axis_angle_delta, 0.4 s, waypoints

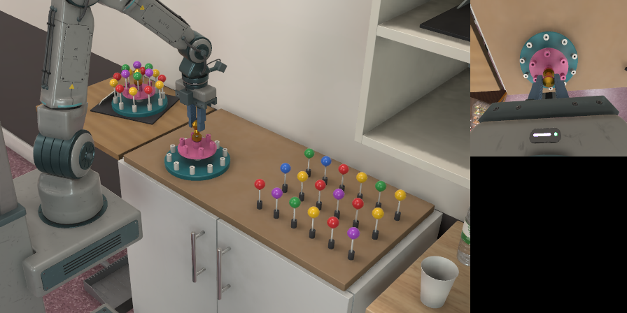R 442 -35 143, 1 0 -100, 2 -100 0, 22. Base. Camera -565 -1136 976, 61 58 -53, 69 -72 1

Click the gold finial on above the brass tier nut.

position: 0.0 0.0 -1.3; gripper: 1.1
